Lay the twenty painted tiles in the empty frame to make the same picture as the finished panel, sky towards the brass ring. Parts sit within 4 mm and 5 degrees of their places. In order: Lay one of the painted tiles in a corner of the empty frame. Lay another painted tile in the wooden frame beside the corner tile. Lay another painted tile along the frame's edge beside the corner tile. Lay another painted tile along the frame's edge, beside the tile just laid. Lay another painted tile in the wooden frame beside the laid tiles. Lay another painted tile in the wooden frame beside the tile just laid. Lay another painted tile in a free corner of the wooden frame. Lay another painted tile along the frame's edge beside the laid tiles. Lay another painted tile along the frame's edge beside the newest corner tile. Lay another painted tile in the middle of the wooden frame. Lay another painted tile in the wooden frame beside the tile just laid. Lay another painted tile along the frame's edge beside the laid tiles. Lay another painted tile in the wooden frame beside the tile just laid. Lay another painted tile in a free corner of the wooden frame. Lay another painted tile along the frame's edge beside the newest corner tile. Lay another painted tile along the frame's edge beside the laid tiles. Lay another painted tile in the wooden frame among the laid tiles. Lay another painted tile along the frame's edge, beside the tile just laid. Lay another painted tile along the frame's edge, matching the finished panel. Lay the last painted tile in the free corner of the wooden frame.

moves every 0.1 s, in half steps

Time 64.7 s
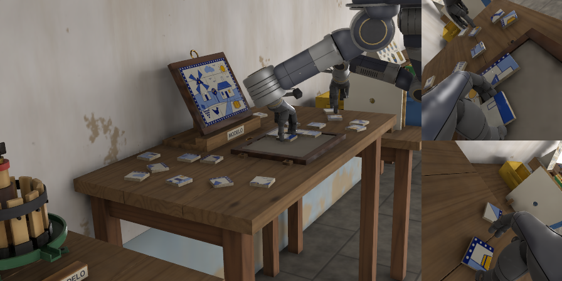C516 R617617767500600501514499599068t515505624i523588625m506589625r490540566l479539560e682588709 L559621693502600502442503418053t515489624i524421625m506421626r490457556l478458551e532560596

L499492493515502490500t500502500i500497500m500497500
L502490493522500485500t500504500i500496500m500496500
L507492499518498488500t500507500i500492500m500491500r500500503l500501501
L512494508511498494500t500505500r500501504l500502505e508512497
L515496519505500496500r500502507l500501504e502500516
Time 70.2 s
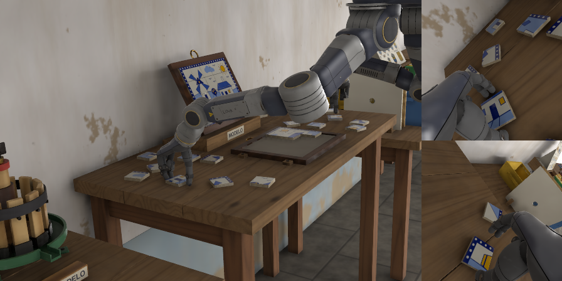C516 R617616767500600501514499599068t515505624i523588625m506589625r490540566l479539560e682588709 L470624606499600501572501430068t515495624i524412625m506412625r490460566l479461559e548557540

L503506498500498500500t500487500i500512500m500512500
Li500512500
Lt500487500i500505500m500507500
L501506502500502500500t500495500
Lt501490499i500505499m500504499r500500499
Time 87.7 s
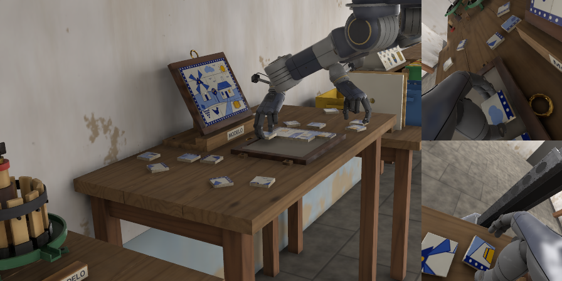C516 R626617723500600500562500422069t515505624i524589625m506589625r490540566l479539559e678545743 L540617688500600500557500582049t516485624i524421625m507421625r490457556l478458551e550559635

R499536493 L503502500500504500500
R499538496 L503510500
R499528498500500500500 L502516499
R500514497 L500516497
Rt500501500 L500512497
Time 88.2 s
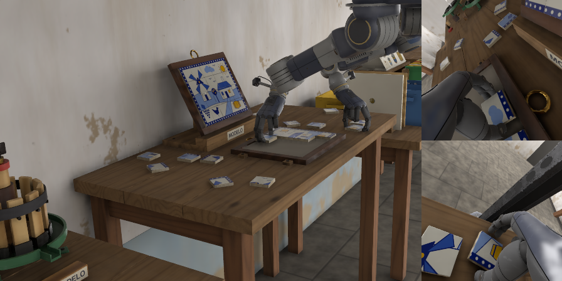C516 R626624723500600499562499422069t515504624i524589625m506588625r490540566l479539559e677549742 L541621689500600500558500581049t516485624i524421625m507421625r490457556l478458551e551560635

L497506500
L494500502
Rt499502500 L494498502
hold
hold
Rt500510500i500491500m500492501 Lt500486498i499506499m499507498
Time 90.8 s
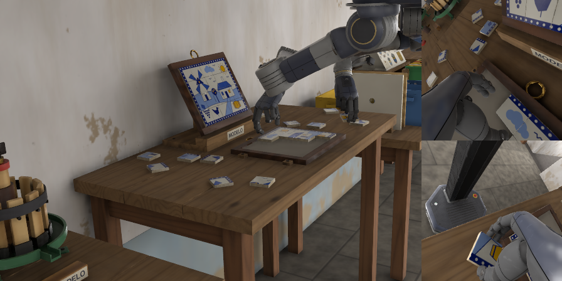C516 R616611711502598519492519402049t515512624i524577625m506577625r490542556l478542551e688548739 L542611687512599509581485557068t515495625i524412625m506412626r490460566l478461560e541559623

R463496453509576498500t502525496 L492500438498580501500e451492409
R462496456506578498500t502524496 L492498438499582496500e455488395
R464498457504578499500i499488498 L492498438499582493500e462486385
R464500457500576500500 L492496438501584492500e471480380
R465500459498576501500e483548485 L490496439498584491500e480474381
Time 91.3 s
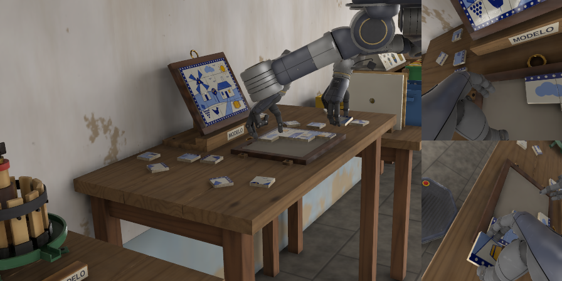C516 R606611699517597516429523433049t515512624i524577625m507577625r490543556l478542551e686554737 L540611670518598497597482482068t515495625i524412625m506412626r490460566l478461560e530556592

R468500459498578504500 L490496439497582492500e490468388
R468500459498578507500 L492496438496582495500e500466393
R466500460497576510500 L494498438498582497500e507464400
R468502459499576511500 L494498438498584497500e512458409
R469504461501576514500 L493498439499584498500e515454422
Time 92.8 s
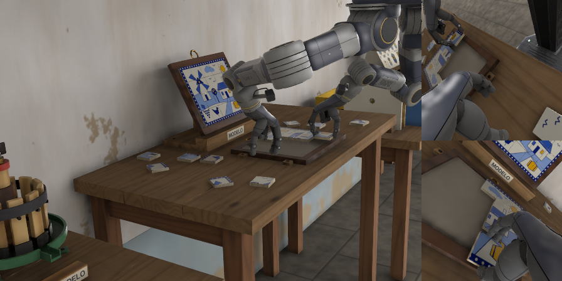C516 R588617677499600501418499557049t515512624i524577625m507577625r490543556l478542551e668591710 L532611617486599491418483445068t515495625i524412625m506412626r490460566l478461560e540539541

L492502435503584490500e490494510
L492502435501586489500e485490517
L490504436500584487500e484486518
L491508443498576488500e482486522
L491512451495564491500e481492525
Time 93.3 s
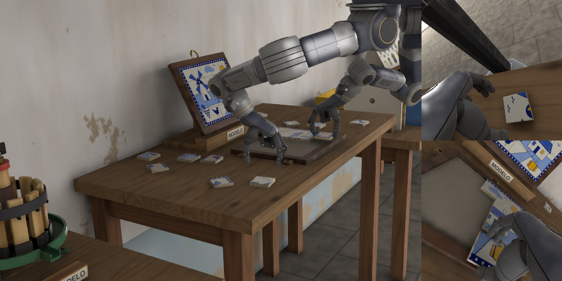C516 R588617677500600501418499557049t515512624i524577625m507577625r490543556l478542551e668591710 L529613600494600502402494518068t515495625i524412625m506412626r490460566l478461560e538536544

L494516467495548491500e485500522
Rt503525496 L497520480495530494500e488504520
Re502504493 L500514490498516497500
L502504496
hold
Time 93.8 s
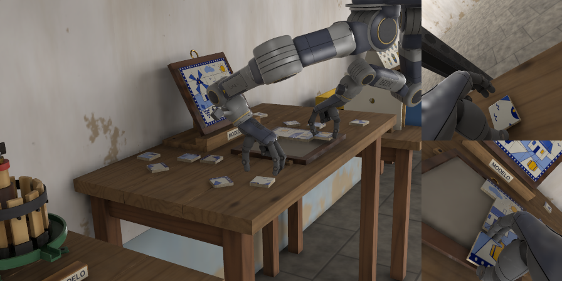C516 R588617678500600500418499557049t516512624i524577625m507577625r490543556l478542551e668591710 L528617595500600501410500544068t515495625i524412625m506412626r490460566l478461560e535537547

hold
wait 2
L501500502
R502500503 L502500503
hold
R503500500
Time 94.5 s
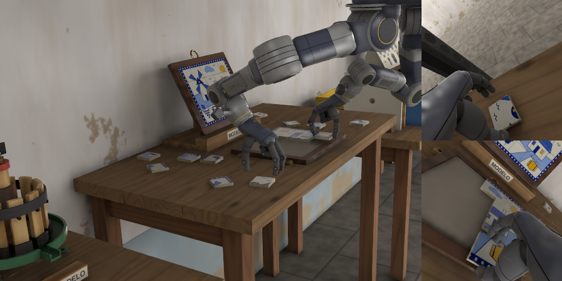C516 R588617678500600501418499557049t516512624i524577625m507577625r490543556l478542551e668591710 L528617595500600501410500543068t515495625i524412625m506412626r490460566l478461560e535537548

hold
hold
R504508499 L503518500498500501500
R506516501 L504538499
R507512505498502501500 L503538500
R505504506497502500500 L503528500
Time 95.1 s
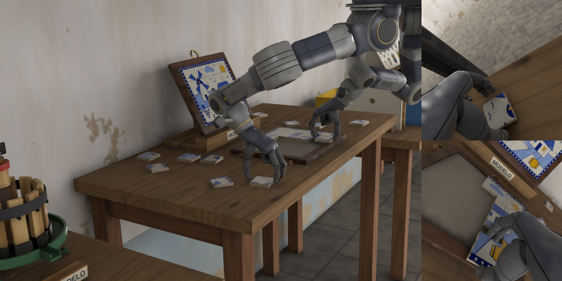C516 R589620678499600500418499557049t516512624i524577625m507577625r490543556l478542551e669590712 L528623595500600500410500543068t515495625i524412625m506412626r490460566l478461560e535541549

R504500505496500495500 L503516500
R501500502495500494500 L503506500500500500500m500499500
R500502500494500492500
R501502502495500491500 Lt500499500m500498501
R501500502498500494500
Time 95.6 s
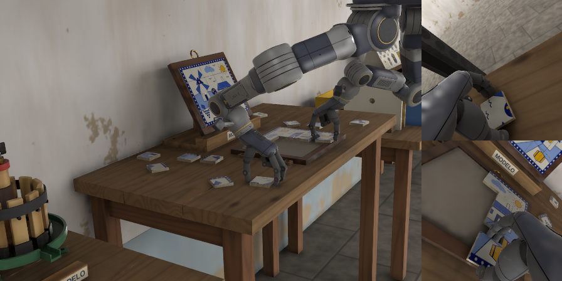C516 R589620679506600495418507557049t516512624i524577625m507577625r490543556l478542551e669591710 L529624595500600500410500543068t515495624i524412625m506413625r490460566l478461560e535542549

R501500502499500498500 Lm500497501
hold
Lm501497501
Rt500519498i499491499m499491498 Lt500496500i500504500m500503501
Rt500506500i500497500m500497500 L502504499500498500500t500488500i500512500m500512501
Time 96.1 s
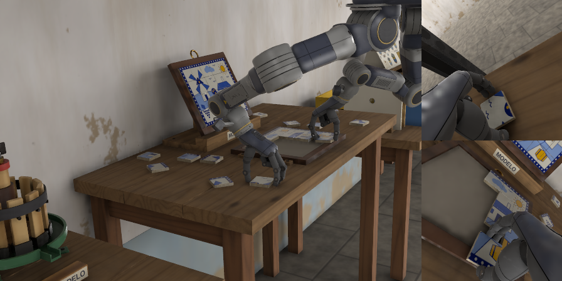C516 R589620679506600495418508557050t516512625i524577626m507577625r490543556l478542551e669591709 L529624595500600500410501543066t515494624i524414625m506413625r490460566l478461560e535542549

Rt500499500i500501500m500501500 Li500512500
R503500500504500505500t500498500i500502500m500502500 L500504500t500488500i500505500m500511500
R503498500507500509500t500497500i500503500m500503500 Lt500501500
R502494496514500517500t500496500i500504500m500504500 Lt501491499i500506499m500504499r500500499l501499499
R502490493516500523500t500493500i500510500m500509500r500500503l500498504 Lt501480497i499512498m500509497r500500497l501500497
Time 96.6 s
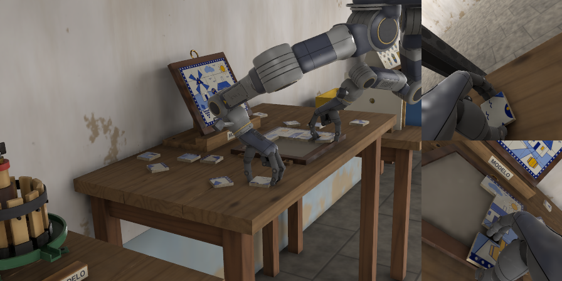C516 R589620679497600503418496557059t516507625i524582626m507582626r490543556l478542551e670590712 L529624595500600500410500543051t515489624i524423625m506422625r490460566l479461559e535542549

R496492495513500520500t499496500r500499504l500499503 Lt502470494i499515497m500513496l501500497
R487494503508500514500t499499500i499505500r500498507l501498506 Lr500500497l501500497
R479498512r500499504l501499504 Lt502470494i498516497m499514497r500500497l501499497
R476500519m499501500r500501503l500500503 Lr500500497
R482500516t500501500r500500502l500500502 Lr500500497l500500498
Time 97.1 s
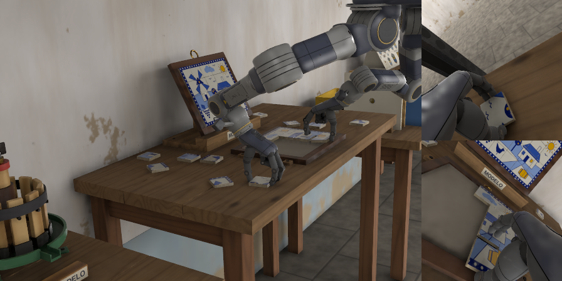C516 R584619682488599508419486557070t515503624i523589626m506588625r490542563l478539558e669588714 L528624595500600500410500543049t515488624i523424625m506423625r490460561l479460555e535542549

R489500512t500503500r500500502 L504500502r500500497l500500498
L505484506500498500500e497486500
R500496500r500499501l501500501 L508464514501494502500e498478497
R506484498t500502500 L515454534502484506500t502472495i499515498m500512497r500499498l500499499e499482496
R510470500r500499501 L522454559503472510500e495488504
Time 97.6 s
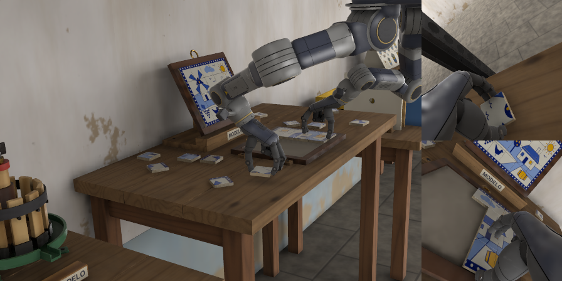C516 R583616682488599508419486557068t515506624i523589626m506588625r490540565l479539559e669588714 L530617601497600501406497534049t515488624i523424625m506423625r490459558l479460552e535539549

R508470517498500497500t500499500 L528460587503458513500e489500519
R508478539494500492500t500499500e518496501 L533470609503450513500t502473495i499514497r499499499l500499499e485510530
R512490573494502489500 L535484618503446510500t502475495i499513497m500511497e481516543
R517498599493502491500 L535494618501444507500t502475496r500499499e480520552
R519504615493502491500 L535496618501444504500t502476496r500498499e481520556
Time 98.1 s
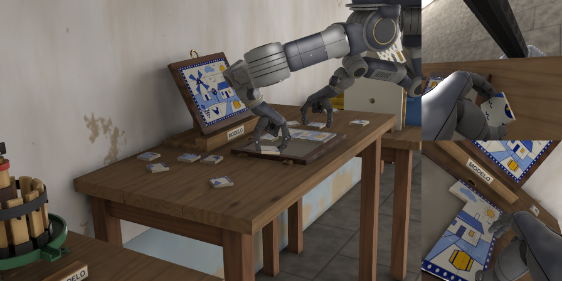C516 R586613700497600502419496558068t515505624i523589626m506588625r490540566l479539560e676584718 L539612631487599497402487486049t515488624i524424625m507423625r490458556l478458551e531541558

R523504622494502492500 L534498616501446502500t502474496i499513498e482518561
R523500622 L532500615502446499500t502474495e484518564
R523500619499502498500 L531502616505444496500t502473495e488518563
R520502606 L531502616506444495500e493520562
R516508587 L530504612508446494500e498524558
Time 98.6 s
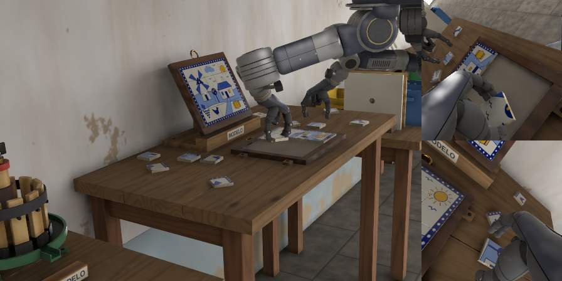C516 R592614733500600500420500559068t515505624i523589626m506588625r490540566l479539560e691571724 L548612664493600493422490438049t515488624i524424625m507423625r490457556l478458551e527546576

R512516560501502502500 L524510598509452493500e501522550
R509518537 L521518581511460491500e504522540
R504512515 L515522554511472494500
L509522531508484497500
L503514513504492499500
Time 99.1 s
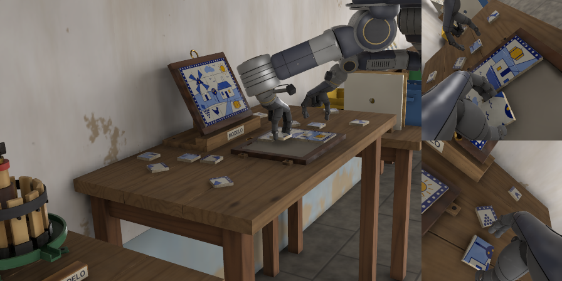C516 R593617740499600500420500560068t515505624i523589626m506588625r490540566l479539560e694568724 L552617681501600499442500418049t515488624i524424625m507423625r490457556l478458551e528551586

hold
hold
L500500497501500502500
hold
hold
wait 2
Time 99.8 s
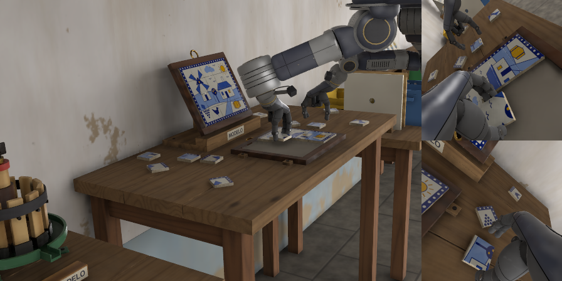C516 R593617740499600500420499560068t515505624i523589626m506588625r490540566l479539560e694569724 L552617681500600500443500418049t515488624i524424625m507423625r490457556l478458551e528552586

L499498496
R500498497
hold
Lt503473495i498514497
R500498497
hold
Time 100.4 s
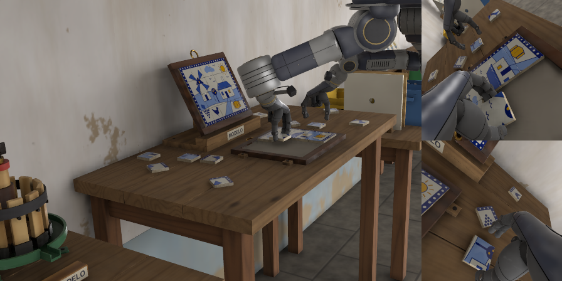C516 R593617740499600500420499560068t515505624i523589626m506588625r490540566l479539560e694569724 L552617681500600500443500418049t515488624i524424625m507423625r490457556l478458551e528552585

R500510497 L500504497
R500528497 L500516497500498500500t503472494m499512497
R500538497 L502520499500496500500
R502534496 L502516499
R503522498 L500508500
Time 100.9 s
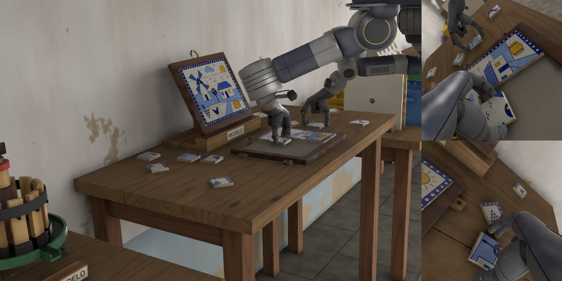C516 R593624739500600500420500560068t515505624i523589626m506588625r490540566l479539560e694572722 L552621681500600500444500417049t516487624i523423625m506423625r490457556l478458551e529554585

R502508499 L496502501t501473495
L494500502
R502506499
Rm501500500 Lt501474496i499514498m500511498
hold
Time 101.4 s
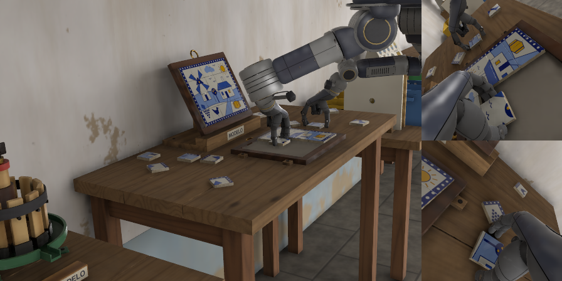C516 R593624739499600500420499560068t515505624i523589626m506588625r490540566l479539560e694572722 L551621681500600500444500417049t516488624i523423625m506423625r490457556l478458551e529555586

Lt500475496m500510498
R502506499500498500500t500509500i500494499m500492500 L500500500t500487499i499507499m500505499
R502504499t500512500i500490499m500488500 Lt500499500i500499500m499500500
Ri500489500m500488500 L500500500502500499500t501501500i500498500m500498500
Rt500511500i500495500m500499500 L500498500505500496500t501502500i500497500m500497500
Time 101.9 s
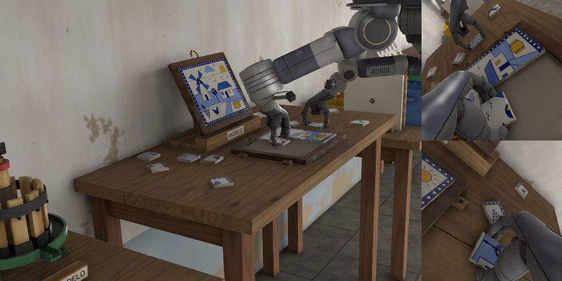C516 R593624739499600500419500559054t515510624i523579625m506578625r490540566l479539560e694572722 L551621681500600501444501417053t516490625i524422625m506422625r490457556l478458551e529555586

Rt500499500i500496500m500504500 L499494496511500491500t500503500i500496500m500496500
Rt501510499m500495499r500500499l500500499 L501492492518502488500t500506500i500492500m500492500r500501502l500501501e517532464
Rt501521498i499491499m500488498r500500497l500500497 L505492496520502487500t499507500i500492500m500492500r500504503l501503503e518530468
Rt502531495i499487498m500485497 L509494505515502490500t499504500r500501505l501502505
Rr500500497l501501497 L514498514r500501503
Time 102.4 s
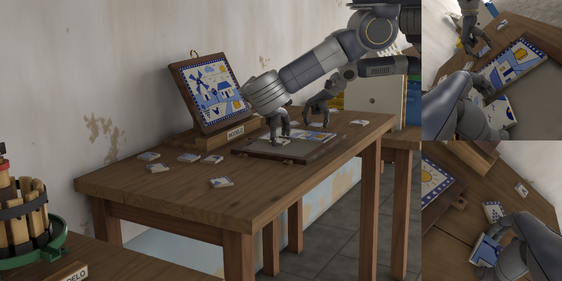C516 R593624739499600500419500559050t515512624i523577625m507576625r490540563l479539557e694571722 L552619682510598515444518419069t515497625i524413625m506413625r490460559l479461554e533562579

Rt503531493i499485497m499486496r500500497 L517500522503500498500i500499500r500500502l500500502
Rm499485496l501501498 L517500525t500498500r500499504l500500502
Rr500500497l500500498 L512502518t500497500r500499504
Rt503531494l500500498 L507502512500500500500t500496500
Rt503530494m500486496r500501497l500500498 Lt500495500r500501501l500500502
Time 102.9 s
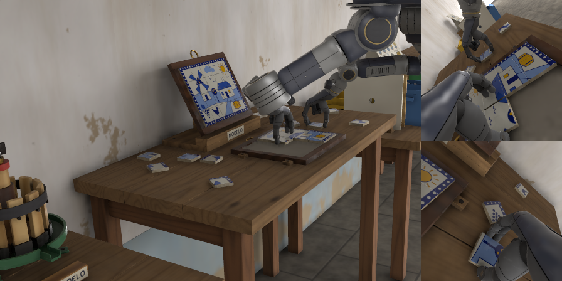C516 R593624739499600500419499559049t515512624i524576625m506576625r490540559l479540554e694571722 L555619687511598515444519419071t515498624i524412626m506412625r490458565l478461557e533562584

R500494497500500497500t503529495i499487498m500487497l500501498 L502492499t500495500r500501501
R499476493500496497500t502527495i499488498m499488497r500501498l500501498 L498478494t500495500
R490458477496484495500t502526496r500501499 L488466489498500501500l501500501
R480450452494470489500t502525496i499488498m499488497r500501499l500501499 L478464482492500506500r500500501e480460498
R467454429494454487500t502524496i499489498r500501499 L456474471487498510500t500501500e479454496
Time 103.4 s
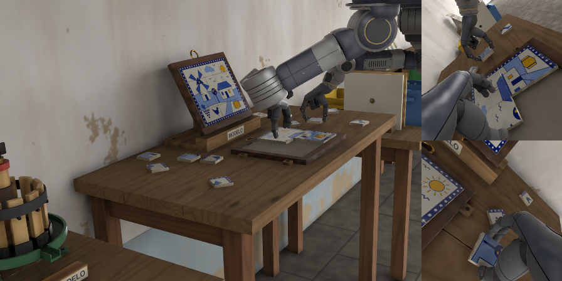C516 R591617734505600498413505549050t515512624i524576625m506576625r490542557l478541551e690566728 L552613685509599513444515419066t515493624i524412626m506412625r490459566l479461560e530557582

R457462407493438485500m500489497r499501499 L432490459486496508500t500502500e488468484
R451474393496428485500r499501499 L411502448486496508500e494478479
R450486389498426488500t502526496i499488498m500488497 L400504441486496508500e494478479
R453496389499428496500 L396504440489496506500e497484480
R456498390498428501500 L395500438495496504500e500490477
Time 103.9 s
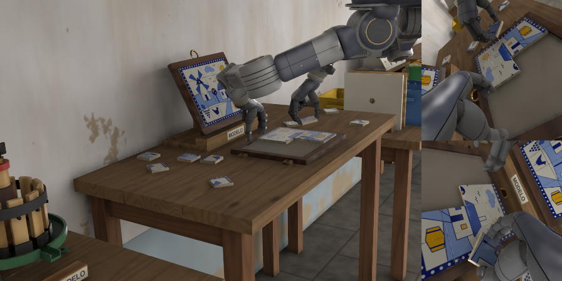C516 R578611706517599503403517485049t515512624i524576625m507576625r489543556l478542551e666557741 L527613671501600501446501416067t515494624i524412626m506412625r490459566l479461560e528550576

R457500391497428505500 L396498437
R458502393493428511500 L396498437498496501500
R462508400491434515500t502527495i499487498m499487496 L403502442
R467514416488442514500e442516482 L417504451500496500500e497494510
R476520437489456512500e458518482 L440510463e496494514
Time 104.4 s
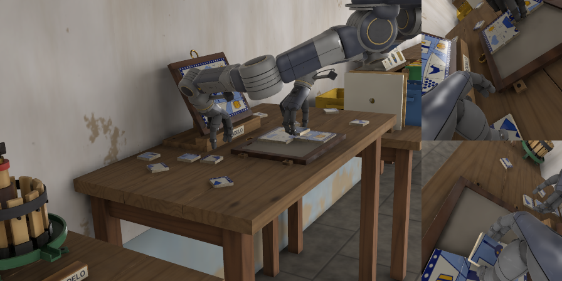C516 R566613678505600505432507427049t515512624i524576625m506576625r489543556l478542551e644558739 L499614655501600500449501414067t515494624i524412625m506412625r490459566l479461560e528550574

R486522460490472510500e478524482 L460518475
R495518478492484506500e493520488 L480516488
R499508493 L496506495
hold
L503500500
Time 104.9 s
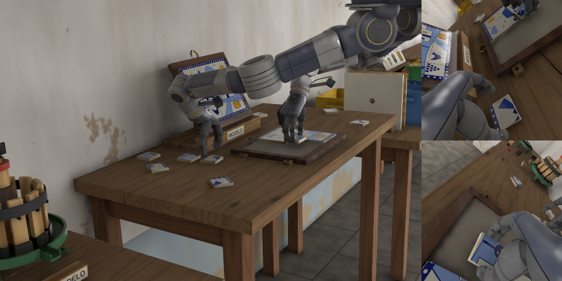C516 R563617672500600500443500418049t515512624i524576625m506576625r489543556l478542551e641562737 L493617651501600500450500414067t515494624i524412625m506412625r490459566l479461560e528550576

hold
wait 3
R504498502 L504496502
hold
hold
hold
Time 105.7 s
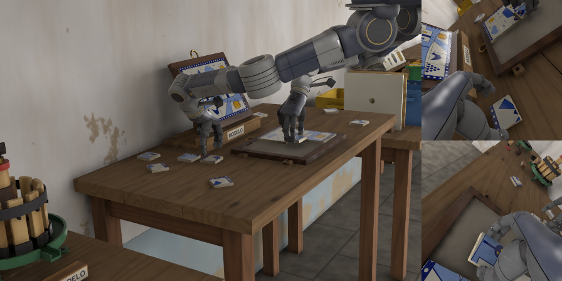C516 R563617672500600500442500418049t515512624i524576625m506576625r489543556l478542551e641562737 L493617652500600500450500414067t515494624i524412625m506412625r490459566l479461560e528550576

R503512500500498500500 L504520499501498502500
R503522500500496500500 L504540499
R502520499 L503540498
R500512500 L502528499
R497506502 L502514499
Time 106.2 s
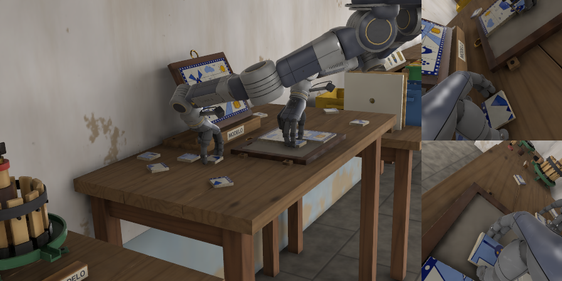C516 R563621673500600500444500417049t515512624i524576625m506576625r489543556l478542551e641564736 L494624652500600501450501413067t515494624i524412625m506412625r490459566l479461560e530555578

R495500504 Lm500499500
L502506499
R498500501
hold
hold
Rt500514499i499493499m500494499 Lt500491500i500508500m500508500
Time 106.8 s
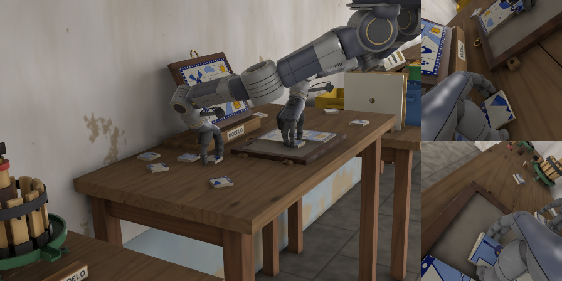C516 R562621673500600499444500417049t515512624i524576625m506576625r489543556l478542551e641564735 L494624652500600501450501413067t515495624i524412625m506412625r490459566l479461560e530555578

Rt499500500i500499500m500499500 L502504499500498500500t500487500i500512500m500512500
R500498500504500499500t500499500i500502500m500501500 Li500512500m500512500
R499496498509500495500t500498500i500503500m500503500 Lt500494500i499502500m500501500
R499494496515500490500t500497500i500504500m500504500 L504506499500502500500t501483498i499505499m500504499r500500497l500500498
R502490496520502487500t500494500i500509500m500509500r500499502l500499501 Lt502472495i499510498m499510497
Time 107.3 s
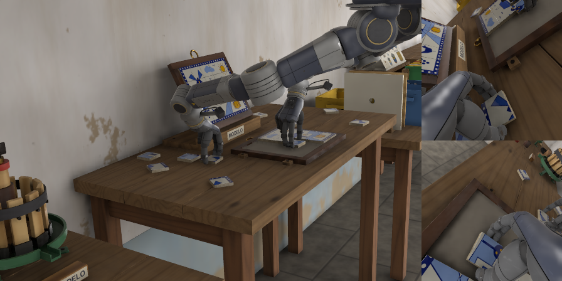C516 R562620673505600508444510418058t515508624i524580625m507580625r490542556l478542551e636561736 L493624652500600501451500413051t515487624i524421625m506421625r490459565l479461559e530555578

R507490502517502489500t500495500i500510500m500509500r500498506l501498505 Lt502471494i499512498m499512496r500500497l501500497
R512494511511502491500t500498500i500506500r500499505l500499503 Lt502470494i499514498m500515496r500500497
R517498522l501499505e505484509 Li499515498r500500497l501499497
R520498528t500501500r500500502l501499504 Lr500500497
R517498525 Li499514498r500500497l500500498
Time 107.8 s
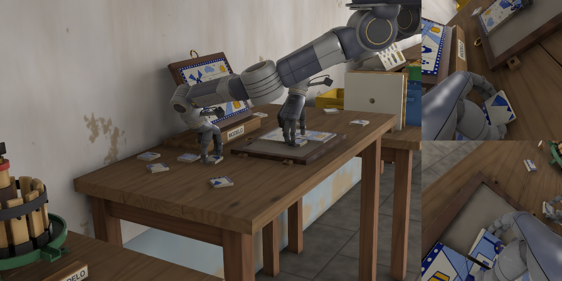C516 R566619678511598515444518420069t515505624i524588625m507588625r490541562l479539558e634556738 L493624652500600500451500413049t515486624i524422625m507422625r490459560l479460555e529555578

R512500516r500500502l500499502 L504502499t501469493m499514497l500500498
Rr500500502 L508486501r500499497l500500498
R502498503r500500502 L515466506
R502484499i499498500r500500502l501500501 L533452520500502500500t503470493l500499499e493476488
R503470498501502502500 L556452535500504500500t503471494i499513498r499499499l500499499e493476491
